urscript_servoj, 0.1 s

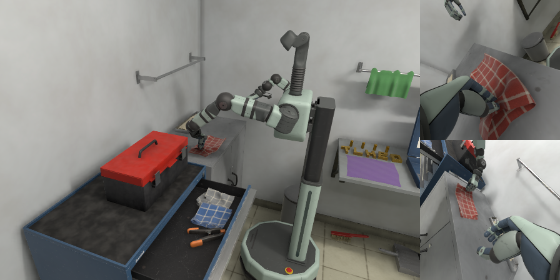R joints 147 110 62 138 72 -8 -87, 363 -306 1076, 17 12 -98, 80 56 20, 22, tips 13 22 104, 18 57 105, 3 56 105, -11 57 103. L joints 109 6 6 69 -38 -39 -73, 544 84 933, 0 0 -100, 8 100 0, 0, tips 11 -32 105, 14 -44 105, 2 -42 105, -11 -38 102. Torso joints 798. Base. Camera -22 1515 1734, 30 -85 -44, -94 -35 2
servoj([2.5687, 1.9179, 1.0852, 2.4133, 1.2489, -0.1479, -1.5103]) # right
rq_move(186) # right
set_thumb([0.013, 0.022, 0.104]) # right
set_index([0.018, 0.057, 0.105]) # right
set_middle([0.003, 0.056, 0.105]) # right
set_ring([-0.011, 0.057, 0.103]) # right
servoj([1.8956, 0.1035, 0.1124, 1.1995, -0.6671, -0.6798, -1.2775]) # left
rq_move(255) # left
set_thumb([0.011, -0.032, 0.105]) # left
set_index([0.014, -0.044, 0.105]) # left
set_middle([0.002, -0.042, 0.105]) # left
set_ring([-0.011, -0.038, 0.102]) # left
set_torso([0.798])
set_base([0.000, 0.000, 0.0000])

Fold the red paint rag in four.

set_ring([-0.011, 0.056, 0.103]) # right
servoj([1.8704, 0.1040, 0.1120, 1.1808, -0.6668, -0.6765, -1.2851]) # left
set_thumb([0.015, -0.056, 0.094]) # left
set_index([0.016, -0.030, 0.099]) # left
set_middle([0.004, -0.036, 0.102]) # left
set_base([0.000, 0.000, -0.0002])
